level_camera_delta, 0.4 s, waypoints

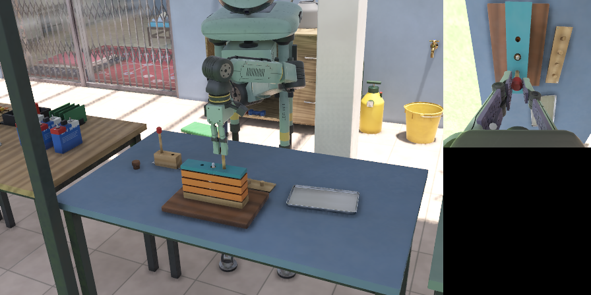R -32 610 1339, 0 100 -1, 42 1 91, 18. Base. Camera 826, -2 42 91, 100 6 0

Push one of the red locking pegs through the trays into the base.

R500540500501501500495 B500500500
